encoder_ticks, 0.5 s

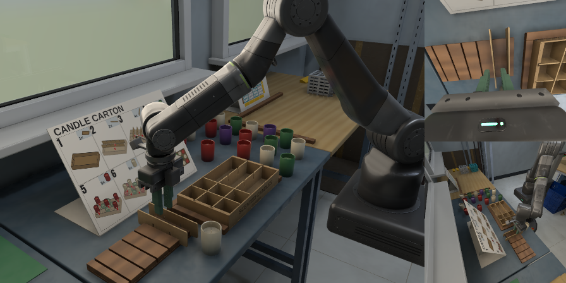R joints -49 53 71 0 56 49, 493 401 95, 0 -1 -100, 0 -100 1, 24. Torso joints 482. Base. Camera -53 966 625, 53 -74 -41, -81 -58 1
1488,2651,2853,2045,2689,2607,24,482,0,0,2048

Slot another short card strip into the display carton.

1487,2654,2846,2046,2690,2607,24,482,0,0,2048
